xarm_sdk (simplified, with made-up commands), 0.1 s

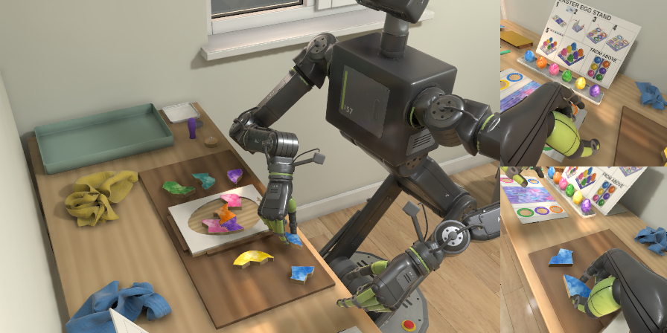R 398 110 58, -16 29 -94, 88 47 -1, 11, tips 15 28 124, 15 65 125, 7 45 63, -10 43 56, -22 41 51. L 444 361 132, 44 -66 -61, -83 -56 1, 38, tips 15 -10 124, 15 -83 125, 7 -43 74, -10 -40 66, -22 -40 59. Base. Camera 1010 866 953, -45 -68 -58, -84 55 0
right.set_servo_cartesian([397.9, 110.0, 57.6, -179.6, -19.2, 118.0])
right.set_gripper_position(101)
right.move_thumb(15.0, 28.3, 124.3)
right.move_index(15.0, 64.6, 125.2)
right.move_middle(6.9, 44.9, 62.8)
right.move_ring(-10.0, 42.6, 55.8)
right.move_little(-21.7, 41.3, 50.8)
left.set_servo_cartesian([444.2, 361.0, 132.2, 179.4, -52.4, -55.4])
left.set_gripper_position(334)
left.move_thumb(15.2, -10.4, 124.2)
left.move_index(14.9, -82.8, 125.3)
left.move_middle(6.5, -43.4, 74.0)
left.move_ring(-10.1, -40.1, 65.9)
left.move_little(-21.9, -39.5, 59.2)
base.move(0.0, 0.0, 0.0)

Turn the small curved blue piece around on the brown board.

right.set_servo_cartesian([400.6, 116.9, 56.6, -179.6, -19.2, 132.5])
right.set_gripper_position(0)
right.move_thumb(16.0, 38.6, 121.2)
right.move_index(17.0, 54.2, 122.4)
right.move_middle(6.9, 45.1, 63.4)
right.move_ring(-10.1, 42.9, 55.6)
right.move_little(-21.3, 41.3, 50.7)
left.set_servo_cartesian([443.9, 361.1, 132.2, 179.4, -52.5, -55.4])
left.set_gripper_position(331)
left.move_thumb(15.2, -10.3, 124.2)
left.move_index(14.9, -82.5, 125.4)
left.move_middle(6.6, -43.4, 73.3)
left.move_ring(-10.2, -40.1, 65.7)
left.move_little(-21.9, -39.7, 59.1)
